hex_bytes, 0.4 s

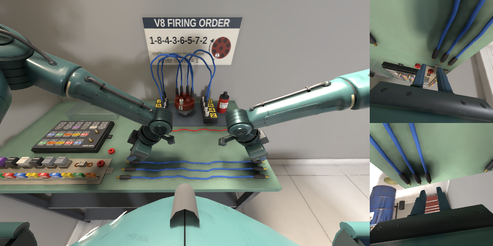R 278 395 258, 63 78 3, -4 -1 100, 27. L -194 394 256, -62 78 1, 1 3 -100, 27. Base. Head 0 43. Camera 459, 0 68 73, 100 0 0

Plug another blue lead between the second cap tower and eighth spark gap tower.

8127E087C8037BB7DEC1A8138258867FF7BA83DC12800800800800800
